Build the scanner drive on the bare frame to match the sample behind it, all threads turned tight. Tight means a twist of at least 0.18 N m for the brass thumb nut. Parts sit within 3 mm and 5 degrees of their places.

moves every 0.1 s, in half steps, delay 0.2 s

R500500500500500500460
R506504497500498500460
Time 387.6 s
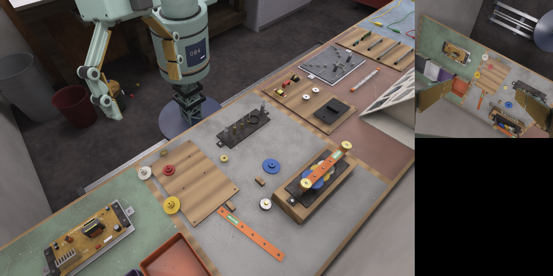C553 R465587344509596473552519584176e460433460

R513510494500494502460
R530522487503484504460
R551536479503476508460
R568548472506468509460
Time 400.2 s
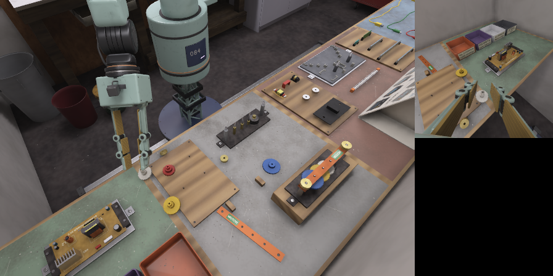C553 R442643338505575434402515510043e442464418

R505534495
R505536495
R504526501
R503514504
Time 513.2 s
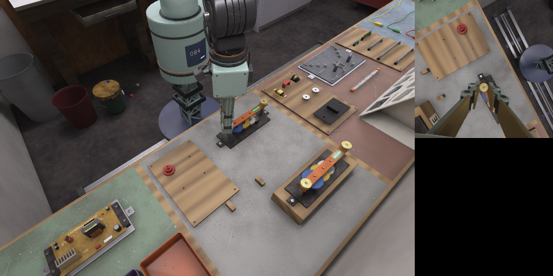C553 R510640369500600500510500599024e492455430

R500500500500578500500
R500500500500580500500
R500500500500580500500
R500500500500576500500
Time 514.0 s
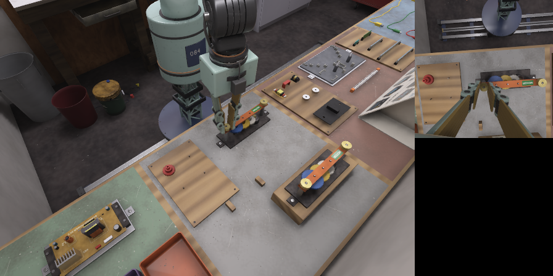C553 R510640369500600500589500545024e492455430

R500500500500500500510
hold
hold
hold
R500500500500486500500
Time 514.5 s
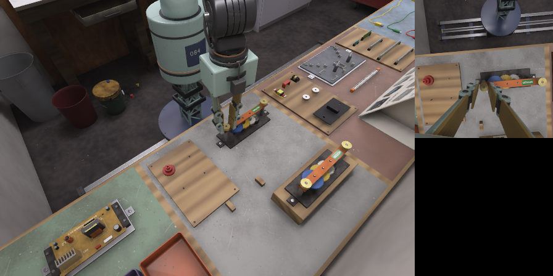C553 R510640369500600500589500545034e492455430

R500500500500456500500
R500500500500432500500
R500500500500422500500
R500500500500420500500
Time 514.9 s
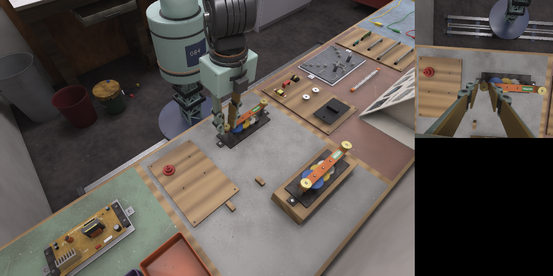C553 R510640369500600500567500575034e492455430

R500500500500420500500
R500500500500422500500
R500500500500422500500
R500500500500422500500
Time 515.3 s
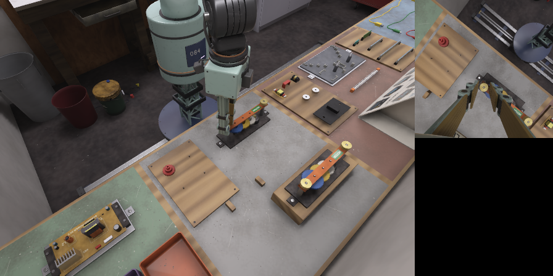C553 R510640369500600500512500599034e492455430

R500500500500422500500
R500500500500422500500
R500500500500422500500
R500500500500422500500
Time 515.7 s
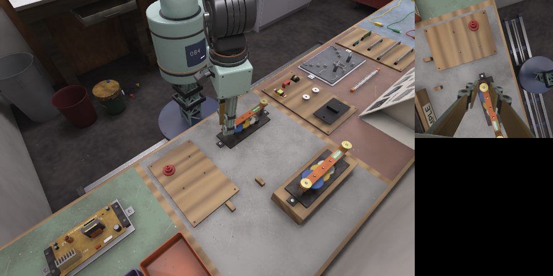C553 R510640369500600500453500588034e492455430

R500500500500420500500
R500500500500420500500
R500500500500422500500
R500500500500422500500
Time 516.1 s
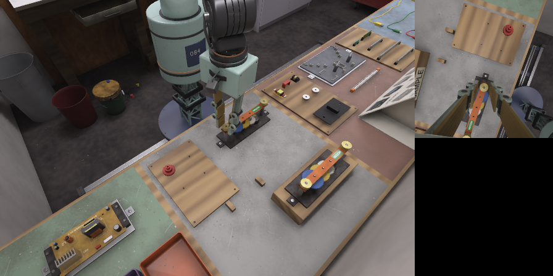C553 R510640369500600500411500545034e492455430

R500500500500422500500
R500500500500422500500
R500500500500422500500
R500500500500422500500
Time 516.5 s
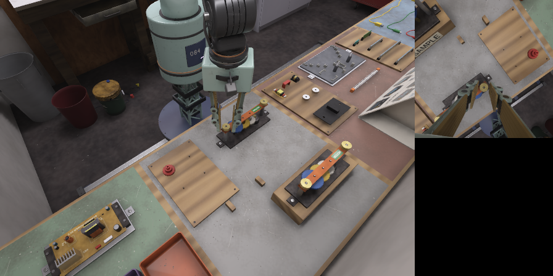C553 R510640369500600500401500487034e492456430

R500500500500422500500
R500500500500422500500
R500500500500422500500
R500500500500422500500
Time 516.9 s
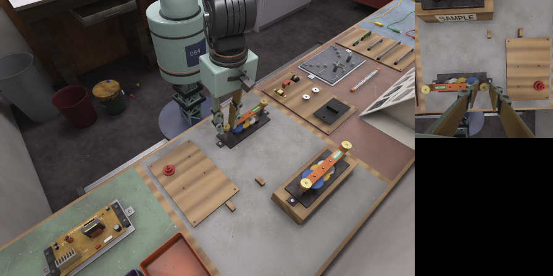C553 R510640370500600500421500438034e492456430

R500500500500422500500
R500500500500422500500
R500500500500422500500
R500500500500422500500
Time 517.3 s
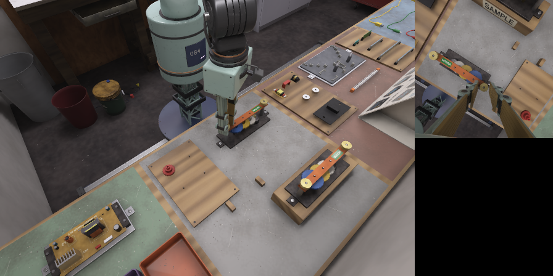C553 R510640370500600500478500402034e492456430

R500500500500422500500
R500500500500422500500
R500500500500420500500
R500500500500420500500
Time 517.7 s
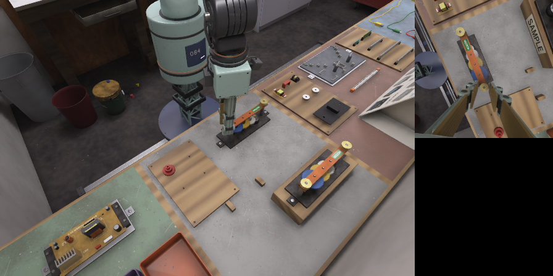C553 R510640370500600500530500405034e492456430

R500500500500422498500
R500500498500434498500
R500500498500466500500
R500500500
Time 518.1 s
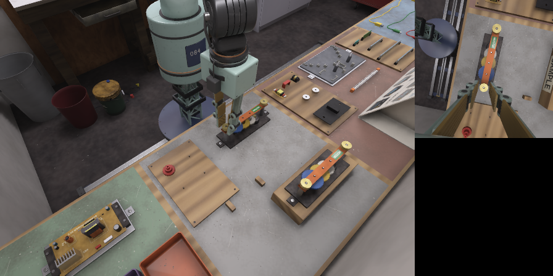C553 R509640369500600500577500437034e492456430

R500500502500500500500
hold
hold
R500500500500500500480
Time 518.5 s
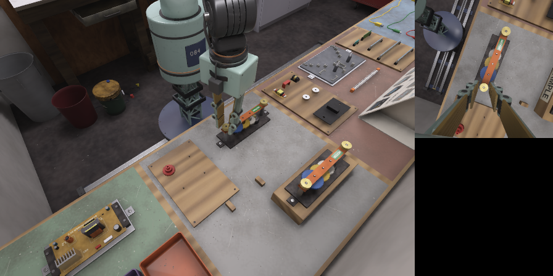C553 R510640370500600500580500440034e492456430

hold
hold
hold
hold
hold
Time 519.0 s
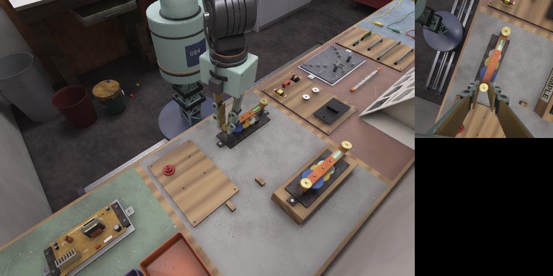C553 R510640370500600500580500440024e492456430

R500500500500514500500
R500500500500544500500
R500500500500568500500
R500500500500578500500
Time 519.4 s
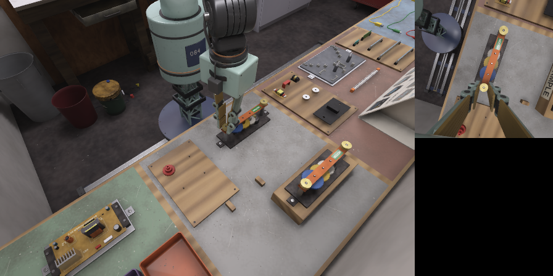C553 R510640370500600500564500424024e492456430

R500500500500580500500
R500500500500578500500
R500500500500578500500
R500500500500578500500
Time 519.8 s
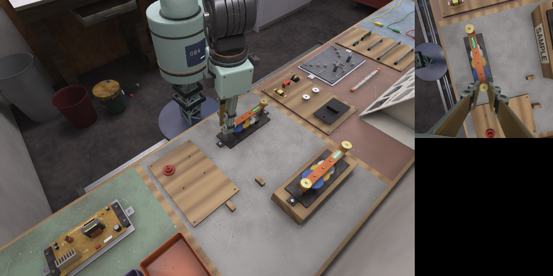C553 R510640369500600500509500400024e492456430

R500500500500578500500
R500500500500578500500
R500500500500578500500
R500500500500580500500
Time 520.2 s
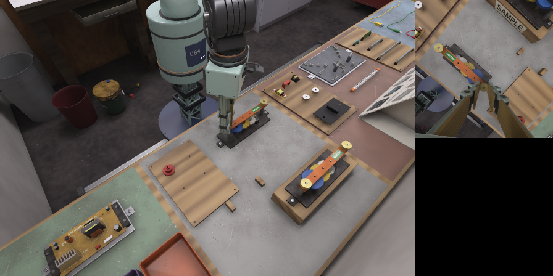C553 R510640369500600500458500409024e492456430

R500500500500580500500
R500500500500578500500
R500500500500578500500
R500500500500578500500
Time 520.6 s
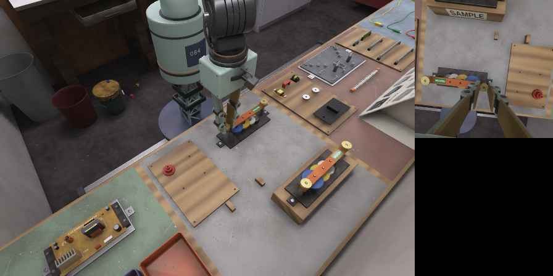C553 R510640369500600500410500457024e492455430

R500500500500578500500
R500500500500580500500
R500500500500580500500
R500500500500578500500
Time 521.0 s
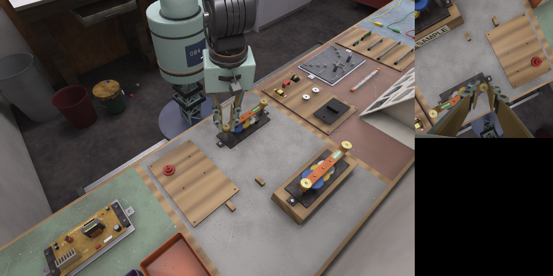C553 R510640369500600500400500509024e492455430

R500500500500578500500
R500500500500578500500
R500500500500578500500
R500500500500578500500
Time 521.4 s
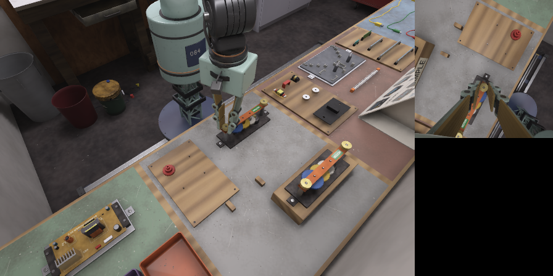C553 R509640369500600500423500564024e492455430

R500500500502578500500
R500500500502578500500
R500500500500580500500
R500500500500578502500
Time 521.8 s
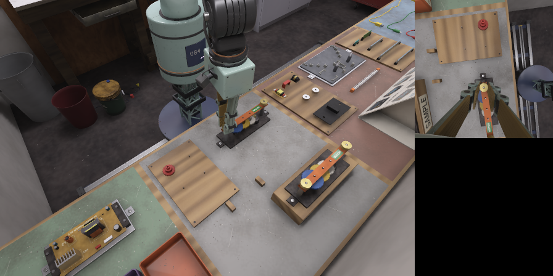C553 R509640369500600500481500598024e491456430

R500500500500578500500
R500500500500578498500
R500500500500580498500
R500500500500580502500
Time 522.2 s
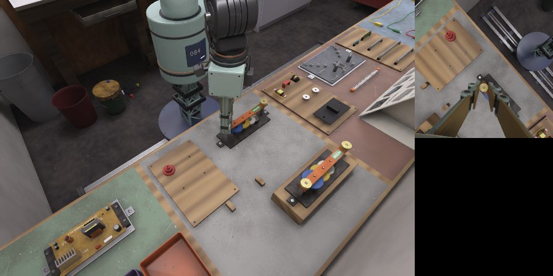C553 R509640370500600500533500594024e491456430

R500500500500578502500
R502500500500578500500
R500500500500566498500
R500500498500534498500
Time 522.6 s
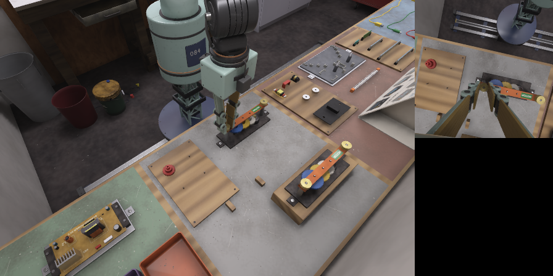C553 R509640370500600500581500558023e492456430

R500500498500510500500
hold
hold
R500500500498498498510
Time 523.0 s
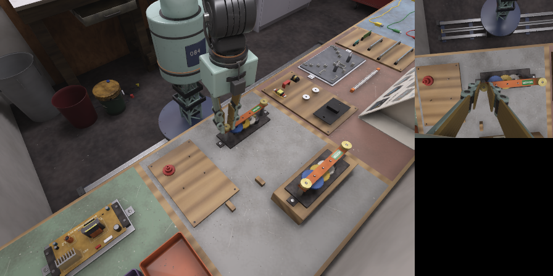C553 R510640369500600501589500545023e492456430

hold
R500500500500500500500
hold
hold
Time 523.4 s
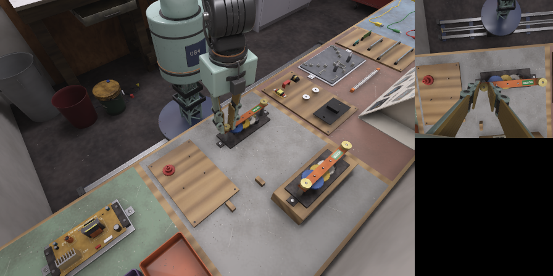C553 R509640369500600500589500545033e492455430

hold
R500500500500486500500
R500500500500454500500
R500500500500430500500
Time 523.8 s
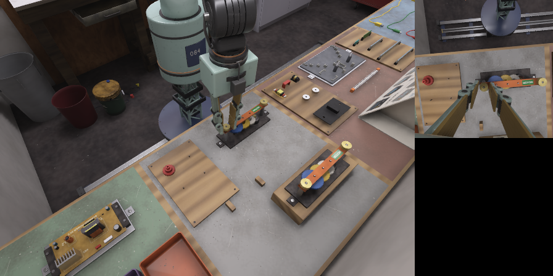C553 R510640369500600500587500549033e492456430

R500500500500422500500
R500500500500420500500
R500500500500420500500
R500500500500420500500
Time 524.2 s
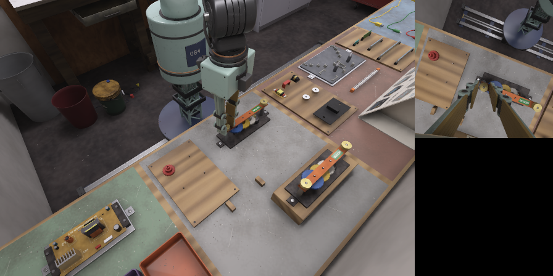C553 R510640369500600500540500592033e492456430

R500500500500420500500
R500500500500420500500
R500500500500420500500
R500500500500420500500
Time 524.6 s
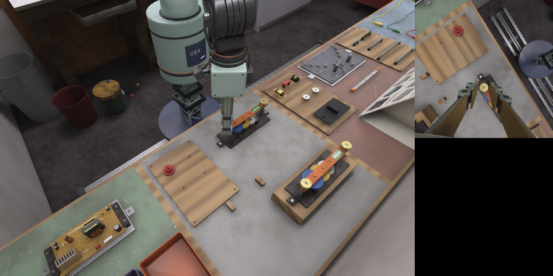C553 R510640369500600500487500599033e492456430

R500500500500420500500
R500500500500420500500
R500500500500420500500
R500500500500420500500
